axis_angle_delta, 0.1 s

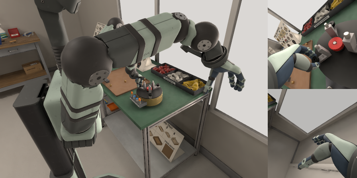R 525 -250 458, 0 0 -100, 100 0 0, 81, tips 13 -10 103, 18 89 104, 3 89 105, -11 90 102. L 418 408 106, -1 0 -100, -58 -81 1, 17, tips 13 -24 104, 20 -54 105, 5 -54 105, -8 -33 53. Base. Camera 181 -625 762, 16 83 -54, 97 -23 -7

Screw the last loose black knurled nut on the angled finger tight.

right position: 0.0 0.0 0.0; rotation: -0.63 -0.78 0.00 0.1
left position: 0.1 0.0 0.1; rotation: 0.01 -0.08 -1.00 5.5; gripper: 0.2; thumb: 0.1 -1.6 -0.5; index: -0.1 0.7 -0.2; middle: -0.1 0.8 -0.4; ring: 0.0 0.0 -0.1
base: 0.0 0.0 0.0
